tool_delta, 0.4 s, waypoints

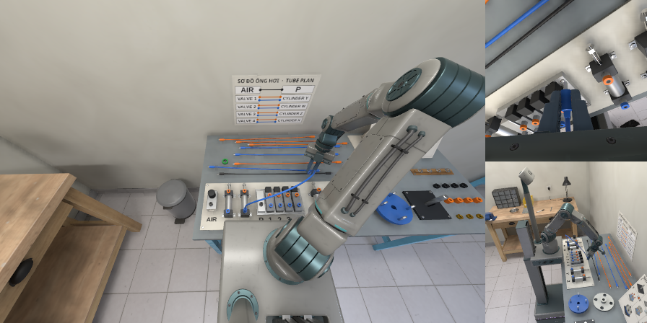R 313 633 400, -18 93 -33, 87 -1 -49, 12. Base. Head 0 54. Camera 759, 0 81 58, 100 0 0

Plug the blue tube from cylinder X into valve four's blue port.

R420503545485457476488 B500500500
